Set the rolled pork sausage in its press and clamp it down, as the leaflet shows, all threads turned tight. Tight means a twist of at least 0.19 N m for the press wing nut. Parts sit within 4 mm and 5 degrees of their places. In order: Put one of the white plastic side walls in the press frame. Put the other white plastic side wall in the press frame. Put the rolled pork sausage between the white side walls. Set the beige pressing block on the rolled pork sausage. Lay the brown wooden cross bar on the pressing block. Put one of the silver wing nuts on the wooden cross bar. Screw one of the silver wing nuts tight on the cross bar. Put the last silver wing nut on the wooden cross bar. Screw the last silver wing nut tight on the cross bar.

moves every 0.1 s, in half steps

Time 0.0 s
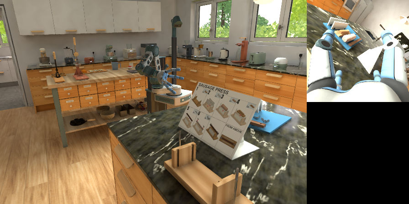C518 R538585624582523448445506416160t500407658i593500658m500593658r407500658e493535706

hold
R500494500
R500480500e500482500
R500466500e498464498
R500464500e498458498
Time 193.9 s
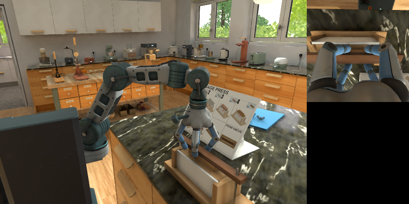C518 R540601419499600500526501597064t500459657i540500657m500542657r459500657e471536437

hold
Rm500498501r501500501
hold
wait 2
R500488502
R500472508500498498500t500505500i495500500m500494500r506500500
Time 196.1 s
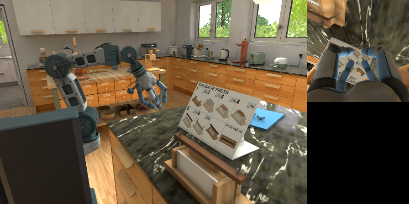C518 R503577481545589511488493599038t500471657i528500657m500528657r471500657e405527461

R417510572504484506500
R415512570504484510500
R415514570503484512500
R415516568501484514500
R413516566501484514500
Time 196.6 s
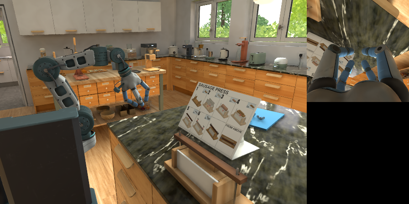C518 R480581500535592519475489596038t500471657i529500657m500528657r471500657e393529458

R411518564501484514500
R411518564501484512500
R411520562502482510500
R409522560504482508500
R407522558504484506500
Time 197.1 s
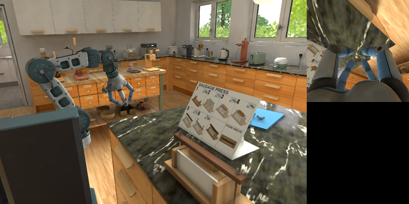C518 R456586517524594525462485591038t500471657i529500657m500528657r471500657e387530454

R405520558506484506500
R405522558506484506500
R407522554508484504500
R406524552510484502500
R404522552512484503500
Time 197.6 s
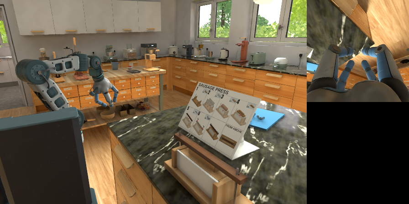C518 R431592532517593534451478584038t500471657i529500657m500528657r471500657e383531449

R404524550514484503500
R404524548514484505500
R402524546512482505500
R402524546510482504500
R400524543508484506500
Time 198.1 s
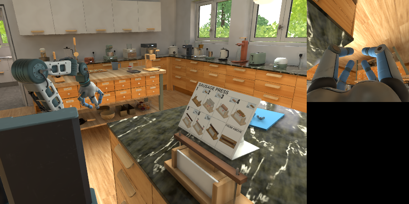C518 R406599545508589545440469573038t500471657i529500657m500528657r471500657e382530446

R400522543506484506500
R400522541504484506500
R400522539504484506500
R398522537504484506500
R396522535504484506500
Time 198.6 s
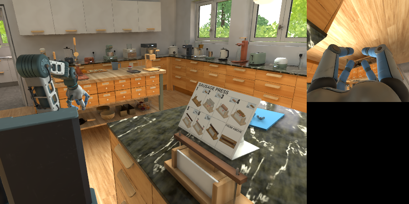C518 R378605555497588547432463564038t500471657i529500657m500528657r471500657e382526454

R396520535504484506500
R396520533504484506500
R396518531504484506500
R395518527502484506500
R395516525502484504500
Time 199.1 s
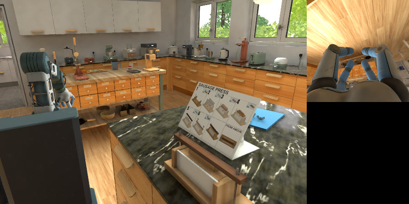C518 R351610563486587547426459553038t500471657i529500657m500528657r471500657e377525467

R393516523504484504500
R393514519504484504500
R397510513502486506500
R419506510502488504500
R446504506502492502500
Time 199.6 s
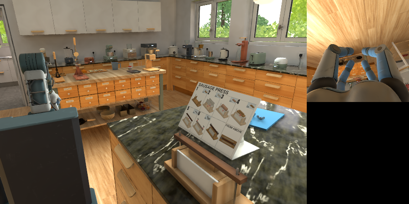C518 R325613567478586547421456543038t500471657i529500657m500528657r471500657e368527477

R472502503502496502500
hold
hold
hold
hold
hold
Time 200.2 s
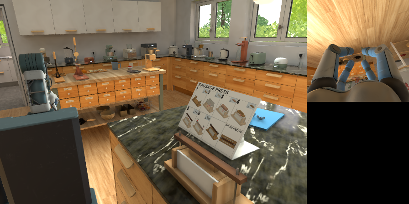C518 R323613568477585547421455542038t500471657i529500657m500528657r471500657e366527478

B506500502
B516500504
B528500508
B538500510
B547501513
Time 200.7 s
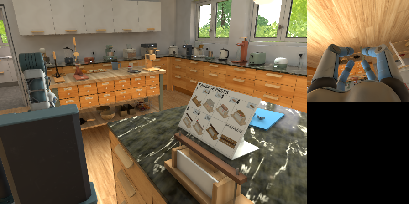C518 R315613576476585547420455540038t500471657i529500657m500528657r471500657e360527487

B555501516
B561501516
B564501516
B566501518
B565501518
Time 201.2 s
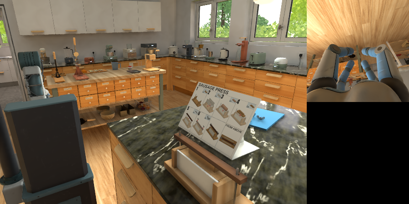C518 R290613599473585545418455535038t500471657i529500657m500528657r471500657e341527513

B562501517
B557501516
B550501514
B542500511
B532500507
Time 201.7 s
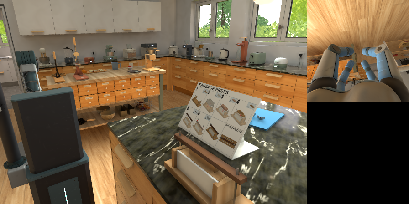C518 R267613619470585543416455530038t500471657i529500657m500528657r471500657e322527536

B520500505
B509500503
B503500500
B504500497
B508500493
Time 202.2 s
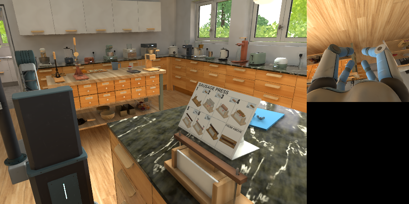C518 R263613623470585543416455530038t500471657i529500657m500528657r471500657e318527541

B512500489
B515500486
B519500484
B523500481
B526500478
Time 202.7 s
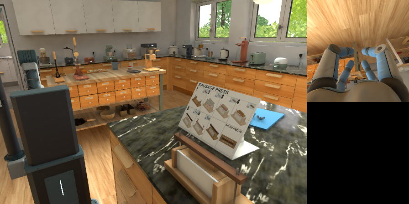C518 R265613636472585545417455534038t500471657i529500657m500528657r471500657e316527551

R502500502 B529499475
B533499472
B537499471
B540499470
B542499466
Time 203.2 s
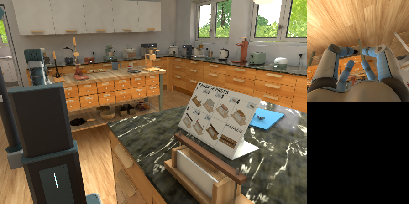C518 R272613662477585547421455542038t500471657i529500657m500528657r471500657e314527572

B545498463
B549498460
B552498460
B554498458
B556498455
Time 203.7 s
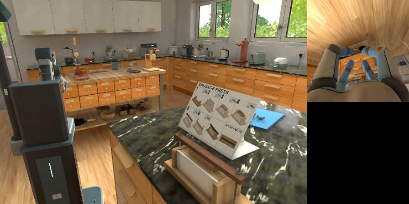C518 R286613698485585550429455554038t500471657i529500657m500528657r471500657e315527602

B559497453
B561497451
R502500502 B563497450
R502500500 B565497450
B567497447
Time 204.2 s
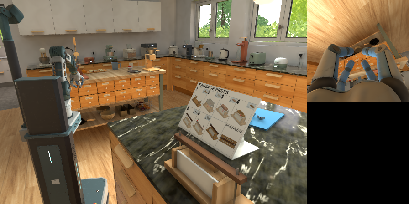C518 R312613738494585552440455566038t500471657i529500657m500528657r471500657e322527639

B569496445
B570496444
B571496444
B573496444
B574496442
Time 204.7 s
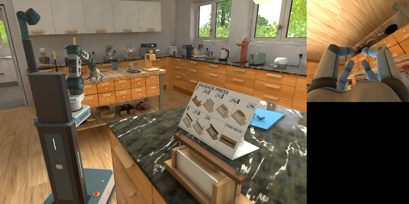C518 R350613778506585552456455578038t500471657i529500657m500528657r471500657e338527679

B574496442
B575496441
B576495440
B576495439
B575495441
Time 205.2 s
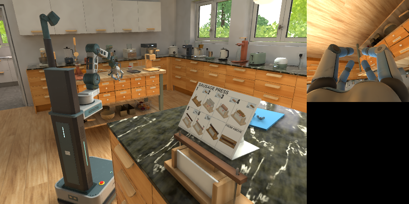C518 R399613811518585549475455586038t500471657i529500657m500528657r471500657e365527717

B575496442
B576496442
B575495441
B574495440
B574495443
